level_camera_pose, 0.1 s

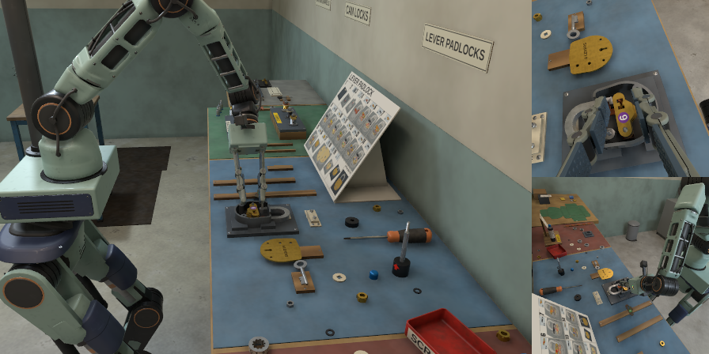R -26 517 993, 10 70 -70, -99 0 -15, 32. Base. Camera 590, 1 43 90, 100 -1 0
R493629498510570430401500485032 B500500500

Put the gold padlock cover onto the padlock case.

R494628497509572431401502489072
